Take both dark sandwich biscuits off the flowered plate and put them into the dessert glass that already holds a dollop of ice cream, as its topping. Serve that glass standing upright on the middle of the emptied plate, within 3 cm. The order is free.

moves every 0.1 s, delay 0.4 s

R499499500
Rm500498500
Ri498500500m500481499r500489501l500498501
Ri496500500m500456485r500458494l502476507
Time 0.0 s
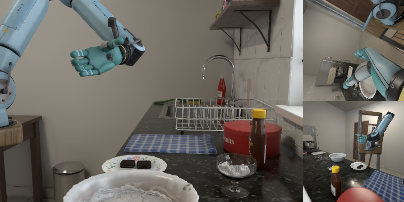C508 R468492431520489403409534477096t515488623i521606624m504606625r487607622l472604602e413431504

Ri495500500m502445462r502437467l506446496
Rm502459456r503450448l507439468
Ri498500500m502483469l505462455
Rl501489465
Rm500499494l500500486
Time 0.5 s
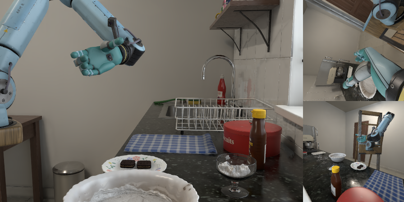C508 R468492431520489403409534477080t515488623i517606624m504561609r488562613l474576609e413431504

Ri499500500m500500496r500501495l500501494
R500501499501500499500t500503501i500496501
R501504499503501497500t500507501i500493501
R504510500506501494500t500510501i500491501r500500499
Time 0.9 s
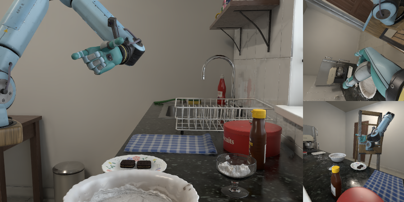C508 R468492431520489403409534477072t515488623i515605624m506544577r490540571l478538563e413431504

R507518500509502491500t500511500i500490500
R510525500513503488500t500510500i500490500
R513530500516503486500t500510500i500490500
R514531500517504484500t500511500
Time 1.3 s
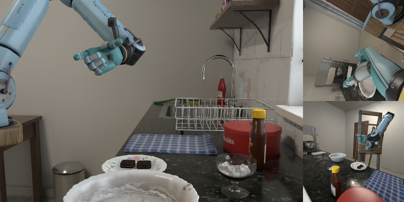C508 R469494431519491402410537479061t515495624i515598625m506544575r490541566l478539560e414431504

R514531501518504484500t500506500i500494500
R513529502518504483500t500505500i500495500
R512527502518504483500t500504500i500495500m500500499l500500499
R511523502517505483500t501518498i501482498m500500497r500500498l501501498
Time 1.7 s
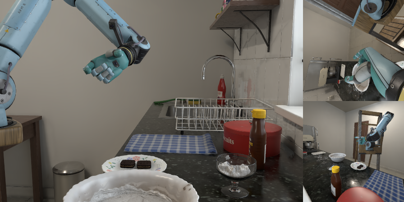C508 R472503431515504401416553489042t515508624i515585625m506544575r490540566l478539560e417431502

R511520502516506482500t500501500i500499500m501500500r500499500l501500500e500493485
R510517502515508482500m500500501
R509515502514509481500i499509501r500500501l500500501
R510515503513510481500
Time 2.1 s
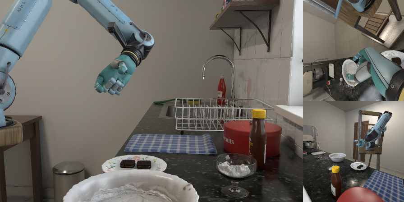C508 R477514432513521403428569505028t515516624i515576625m506544573r490540566l479539559e419429497

R511516504513511481500
R513518505513511482500
R514519505513511482500
R514518505512511482500
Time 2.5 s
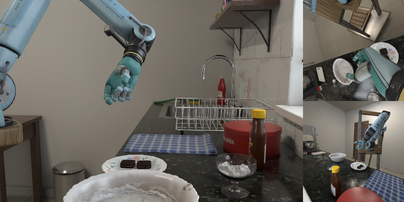C508 R480520433509533406445580523033t515514624i515580625m506544574r490540566l479539560e418427492

R513515504511513482500
R511513504510514483500
R510511504510515483500
R510511504510516484500e501499495
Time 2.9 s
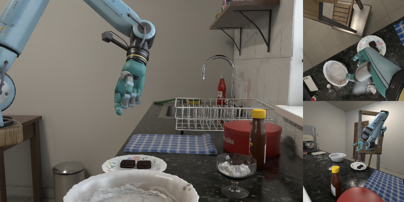C508 R485527435505545411467585541034t515513624i515580625m506544574r490540566l479539560e419426489

R511511504510516484500
R512512504509517484500
R512511504509517484500
R512511503509517484500
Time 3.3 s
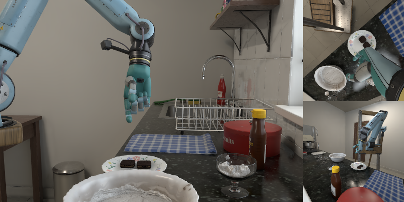C508 R489531436500554416492584554034t515513624i515580625m506544574r490540566l479539560e420425486

R511510503509517484500
R509508502509518485500
R508507502508519486500
R507506501508519487500
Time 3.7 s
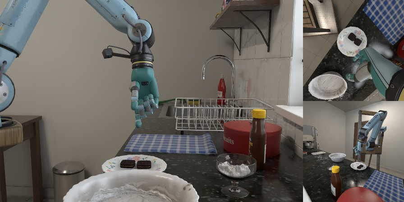C508 R493536438495563422518577561034t515513624i515580625m506544574r490540566l479539560e421426485

R508506502508519488500
R508506502508519488500
R508506502508520487500
R508506501508520487500
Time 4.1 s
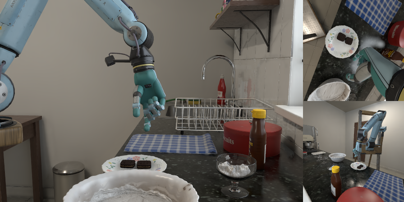C508 R496539439490571430543567561034t515513624i515580625m506544574r490540566l479539560e422425483

R507506501508520487500
R507506501508520488500
R506505501508520489500
R505504500508520489500
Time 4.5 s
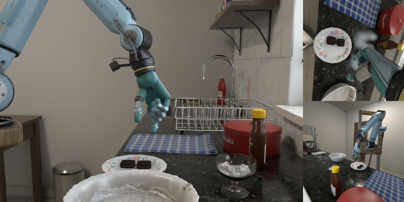C508 R499542440486578440565554554034t515513624i515580625m506544574r490540566l479539560e422425481

R504503500508521489500
R504503499508521490500e500499499
R504503500508521490500e501500499
R504504500508521490500
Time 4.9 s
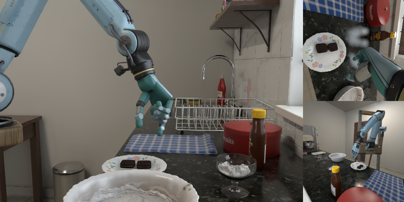C508 R501544441484585451582539541034t515513624i515580625m506544574r490540566l479539560e423425479

R504504501508521490500
R503504500508521490500
R503503500508521490500
R502502499507522490500
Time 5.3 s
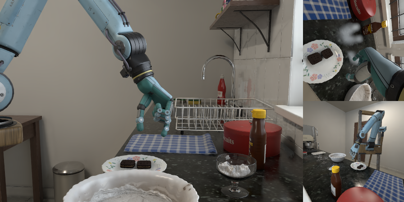C508 R503546441484591463594526523034t515513624i515580625m506544574r490540566l479539560e423425479

R500501500507522490500
R499501499507522490500
R499500500508521491500
R499501499508521491500
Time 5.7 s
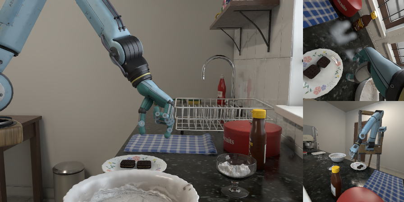C508 R504548441487596475599514501034t515513624i515580625m506544574r490540566l479539560e423424476

R499501500508521491500
R499501500507522490500
R499500500507522491500
R498501501507522491500
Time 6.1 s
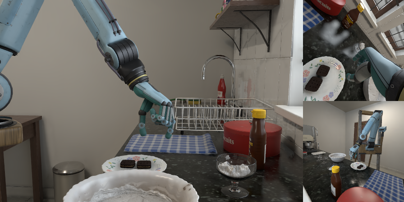C508 R505548442492599486597504477034t515513624i515580625m506544574r490540566l479539560e423423473

R497501501507521491500e500499494
R496501502507521490500
R495500503507522490500
R494500503507522490500
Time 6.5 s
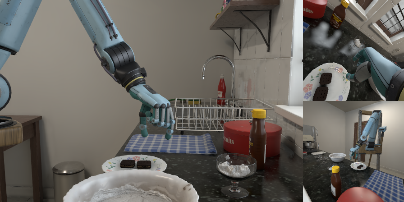C508 R505549442501600495588497453034t515513624i515580625m506544574r490540566l479539560e422422471

R495499503507522491500
R495500502507522491500
R495500502507522491500
R493500504506522491500
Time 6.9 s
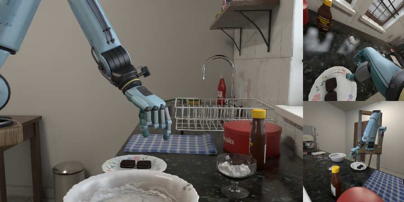C508 R504549443512599502573492433034t515513624i515580625m506544574r490540566l479539560e422422470

R491499506506521490500
R488499510506521490500
R485499513507521490500
R484499514507522490500
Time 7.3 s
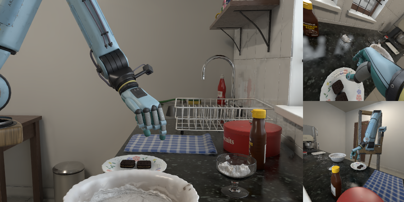C508 R503549444523597505553492416034t515513624i515580625m506544574r490540566l479539560e422423471

R485499514507522491500
R487500511506522491500
R489502510506522491500
R490512510505518492500
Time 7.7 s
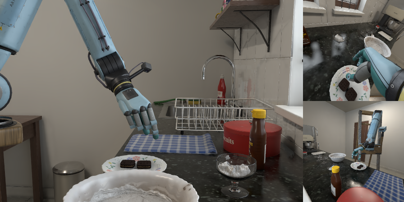C508 R500549448536593505530493405034t515513624i515580625m506544574r490540566l479539560e421423474

R490524510504512494500
R491531508
R493530506
R496521502
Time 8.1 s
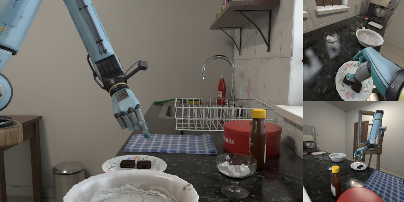C508 R496550452546589501506498400034t515513624i515580625m506544574r490540566l479539560e421424478

hold
R499504500
R499501500
hold
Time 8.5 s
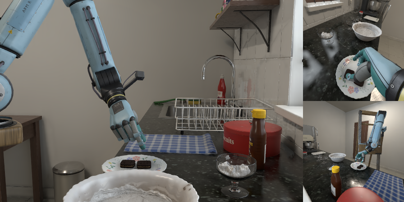C508 R494560454549587500500500400034t515513624i515580625m506544574r490540566l479539560e429429486

hold
R499503501
R500509502
R501517505
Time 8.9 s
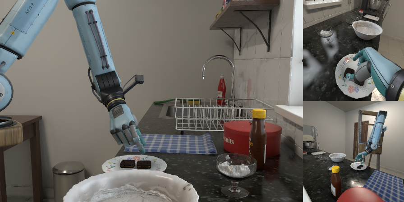C508 R494561454549587500501500400034t515513624i515580625m506544574r490540566l479539560e430430486

R501523506
R501524506
R500522504
R500518502
R499515501t500503500i500498500
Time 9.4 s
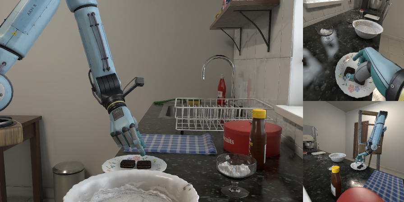C508 R495565455549587500501500400034t515513624i515580625m506544574r490540566l479539560e434434490

R499510501t500506500i500495500
R499506500i500495500
Rt499504500i500495500
Rt499504500i500494500
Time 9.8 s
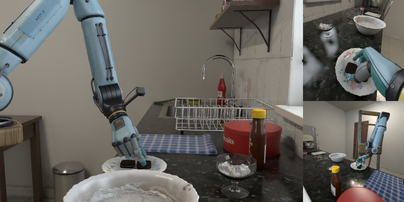C508 R495572457549587500501500400034t515513624i515580625m506544574r490540566l479539560e439439495

R499501500
Rt500499500i500499500
Rt500504499i500495499m500500499r500500499l500500499
Rt500508498i501491498m500500497r500500497l500500497
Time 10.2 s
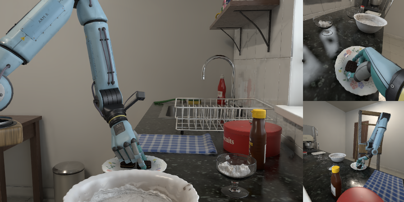C508 R495574457549587500501500400024t515519624i515574626m506544574r490540566l479539560e440440495

hold
Rt500509499i501491499m500500497r500500497l501500497
Rt500508499m500500497r500500497l501501498
Rm500500497r500500497l501501498
R500496500
R500490500m500500497r500500497l500500498
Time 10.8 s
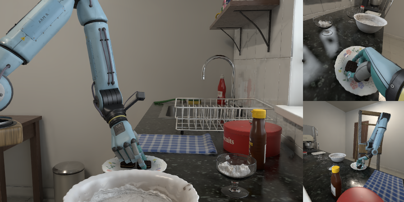C508 R495574457549587500501500400023t516520624i516573625m506544571r490540563l479539557e440441495

R501478499t500507499i500493499m500500497l500500498
R503465497t500504500i500496499m500500497r500501498
R507453494500500501500m500500499l500501500
R512443491m500500501r499502501l500500501
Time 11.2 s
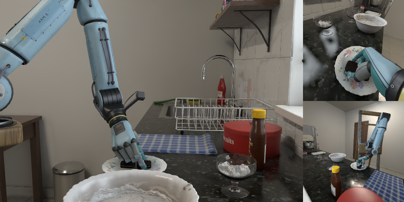C508 R495574457549587500501500400023t516520624i516573626m506544568r491540560l479540554e440440495

R520441485500500502500m500500502r499501501
R529445479500499502500
R539456472500499502500
R547468466
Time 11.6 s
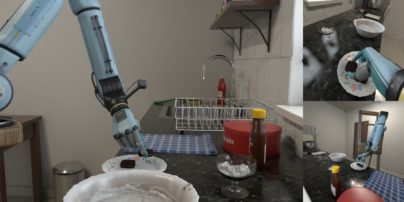C508 R497560455548588500501500400024t515520625i515573625m506544566r490541559l479541553e430430486

R553480462500499501500
R556490461500499501500
R557495460500499501500
R557498460500499501500
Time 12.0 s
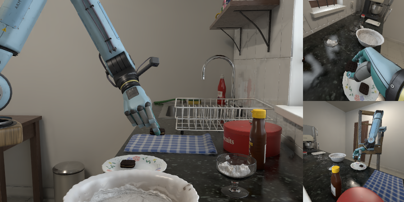C508 R509545447546589501501500400024t515520625i515573625m506544567r490542559l478540554e425424475

R557499459500499501500t500507499i500494499
R557500459m500500499
R555503461500499501500t500508499i501493499m500500498r500501499l500501499
R549508465t500509499i501492499r500501498l500501498
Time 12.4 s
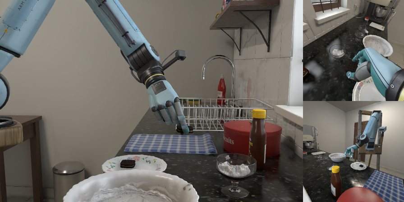C508 R528542434544590501502500400024t515520625i515573625m506544567r490542559l478540554e436429471

R540511472m500501498
R529511479m500501498r500501498l500500498e526521491
R518508487t501507499i501493499
R508504493499500500500t501506499
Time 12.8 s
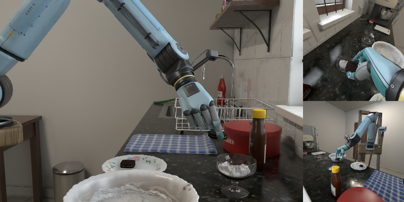C508 R546544421542591502503501400023t515520625i515573625m506544565r490542558l478541553e449437463

Rt501503499i501496499m500500501r500499501l501500501
Rt500503499m500499503r500499502l501499502
Rt500504499r500499503l501499503
Ri500496500m500499503
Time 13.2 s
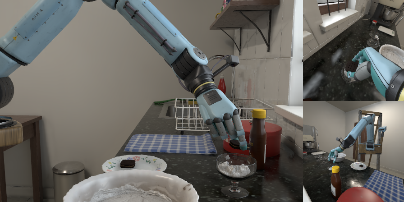C508 R554547415542591502503500400023t515521625i515573625m506545564r490543557l478541551e456442461

hold
hold
R498498501
R498497501
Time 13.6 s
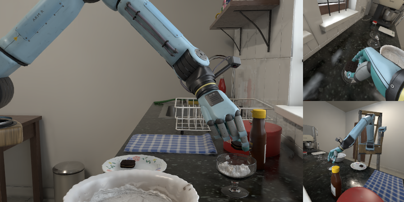C508 R554547415542591501503500400024t515520624i515573625m506544567r490542560l479540554e456443461

hold
hold
hold
R498505500
R498512500
